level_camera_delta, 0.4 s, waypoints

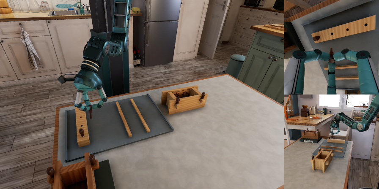R -196 413 488, -4 98 -18, 42 18 89, 12, tips 0 -14 135, 12 7 136, -12 7 136. Base. Camera 534, 1 57 82, 100 -2 0

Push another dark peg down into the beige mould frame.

R631472570470470503488t500516487i478488479m522487479 B500500500
